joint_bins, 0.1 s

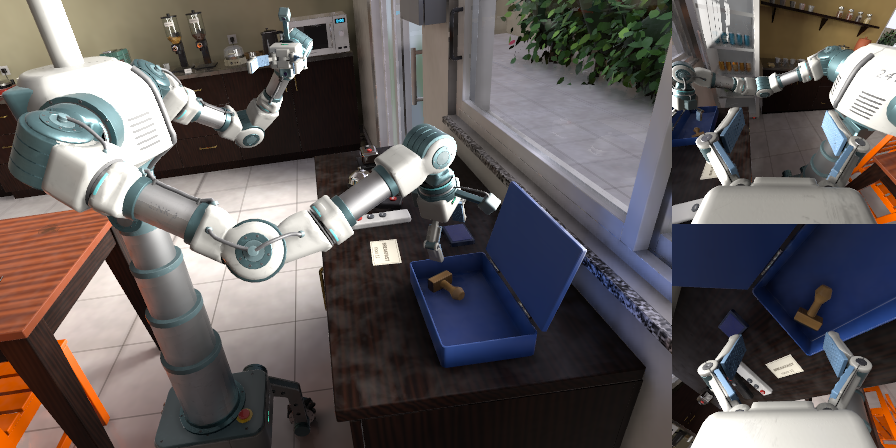R joints 54 17 -26 67 -139 96 61, 654 -205 110, 22 20 -96, -63 -72 -29, 96. L joints 38 37 -7 115 -47 83 -33, 353 132 412, -29 -96 -7, -96 28 9, 96. Torso joints 469. Camera 425 -899 582, 2 87 -50, 99 -9 -12

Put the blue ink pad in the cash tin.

127 127 121 135 123 124 125 255 128 128 128 128 128 128 128 255 128
